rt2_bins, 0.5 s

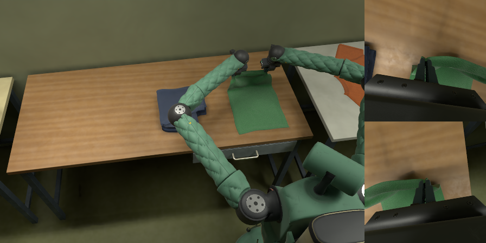R 957 -89 255, 35 0 -94, 1 -100 0, 4. L 954 113 252, 35 0 -94, 1 -100 0, 4. Base. Camera -417 586 1656, 60 -6 -80, -13 -99 -2

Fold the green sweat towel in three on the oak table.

0 86 128 131 129 102 128 251 88 129 131 128 103 128 252 128 128 128
